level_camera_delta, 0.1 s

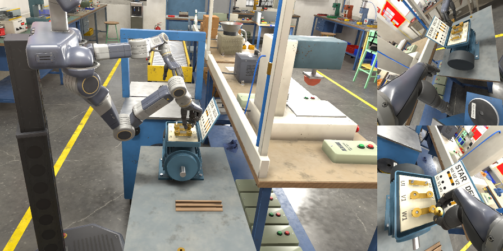R 30 600 1295, 0 100 -1, 59 1 80, 19, tips 15 30 124, 24 64 125, 7 64 125, -10 43 56, -22 42 51. L -74 539 1748, 0 100 0, -67 0 74, 96, tips 15 12 123, 21 -106 124, 4 -106 125, -13 -107 122, -28 -104 102. Base. Camera 1631, 2 42 91, 100 -5 0

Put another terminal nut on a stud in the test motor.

R479493548501473501486t501512497i499494498m500494498r500500500l500500500 L500500500 B500500500
